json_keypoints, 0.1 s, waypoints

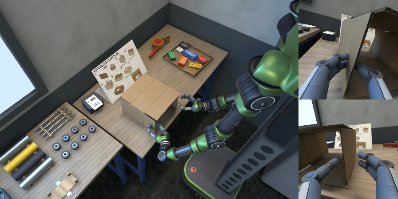R 451 8 114, 98 22 0, 22 -98 3, 46, tips 0 -33 146, 12 31 147, -12 31 147. L 498 290 99, 96 -24 -13, -23 -97 12, 0, tips 0 8 145, 12 -7 145, -12 -8 146. Base. Camera 95 846 1368, 35 -46 -82, -79 -61 1
{"right": {"points": [334.1, -17.9, 114.7, 444.2, 40.2, 113.3, 458.4, -24.5, 115.2], "thumb": [0.0, -32.6, 146.0], "index": [11.5, 30.5, 146.7], "middle": [-11.5, 31.1, 146.9]}, "left": {"points": [383.1, 319.3, 115.0, 496.2, 280.7, 100.1, 500.7, 300.0, 97.7], "thumb": [0.0, 7.7, 144.5], "index": [11.5, -6.5, 145.3], "middle": [-11.5, -8.1, 146.1]}, "base": [0.0, 0.0, 0.000]}

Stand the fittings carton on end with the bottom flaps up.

{"right": {"points": [335.5, -10.0, 114.8, 445.5, 48.4, 113.2, 459.9, -16.3, 115.2], "thumb": [0.0, -32.3, 146.0], "index": [11.5, 30.7, 146.7], "middle": [-11.5, 30.4, 146.9]}, "left": {"points": [383.0, 320.2, 115.1, 495.8, 281.1, 99.6, 500.4, 300.5, 97.3], "thumb": [0.0, -14.9, 131.9], "index": [11.5, 10.0, 136.7], "middle": [-11.5, 13.9, 134.4]}}
